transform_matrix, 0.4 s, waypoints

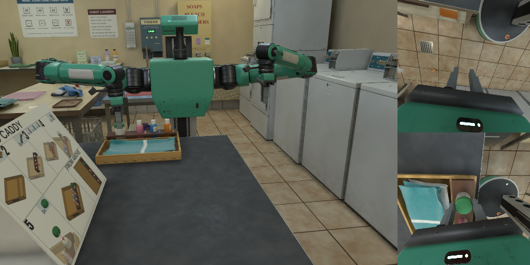R 424 -293 95, -2 0 -100, -98 -19 2, 42. L 400 346 164, -1 0 -100, -100 3 1, 26. Base. Camera 1691 -96 443, -95 11 -30, 12 99 -2
right matrix: 0.189 -0.982 -0.016 0.424 -0.982 -0.189 -0.001 -0.293 -0.002 0.016 -1.000 0.095; gripper: 0.042
left matrix: -0.027 -1.000 -0.007 0.400 -1.000 0.027 0.004 0.346 -0.004 0.007 -1.000 0.164; gripper: 0.026
base: 0.000 0.000 0.000

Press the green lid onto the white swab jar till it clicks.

right matrix: 0.182 -0.983 -0.018 0.424 -0.983 -0.182 -0.008 -0.292 0.004 0.020 -1.000 0.076; gripper: 0.032
left matrix: -0.026 -1.000 -0.008 0.399 -1.000 0.026 0.006 0.346 -0.006 0.008 -1.000 0.164
